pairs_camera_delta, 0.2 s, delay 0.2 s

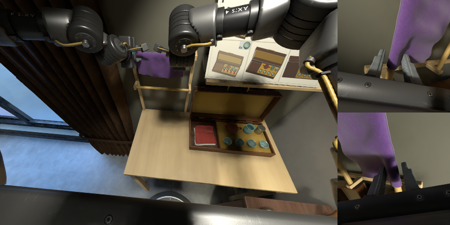R 49 -257 569, 4 -40 92, 5 -92 -40, 32. L -142 -271 582, 19 -38 90, -5 92 40, 36. Base. Head 5 52. Camera 758, 0 -62 -78

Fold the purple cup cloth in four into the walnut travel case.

R: position x=+0 y=+0 z=+0 grip=-5 | L: position x=+0 y=+0 z=+0 rotation rx=-0.1 ry=+0.0 rz=+0.0 grip=-7 | base forward=+0 left=+0 turn_left=+0.0 | head pan=-0.1 tilt=-0.1
